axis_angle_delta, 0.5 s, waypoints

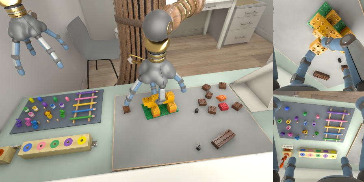R 585 -38 269, 0 0 -100, 0 100 0, 195, tips 0 -110 179, 109 0 179, 0 109 179, -109 0 179. L 446 447 147, 1 1 -100, -67 -74 -1, 25, tips 0 21 178, 122 0 175, 0 -23 179, -120 0 174. Base. Camera 807 641 595, -55 -45 -71, -56 82 -9

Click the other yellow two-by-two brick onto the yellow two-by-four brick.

right position: 0.0 -0.1 0.0; rotation: 0.82 -0.53 -0.21 0.1
left position: -2.1 -2.7 -1.5; rotation: -0.19 0.29 0.94 1.6; gripper: 1.0; thumb: 0.0 -2.5 -1.6; index: -0.5 0.0 0.2; middle: 0.0 3.7 -2.7; ring: 0.4 0.0 0.3
base: 0.0 0.0 0.0
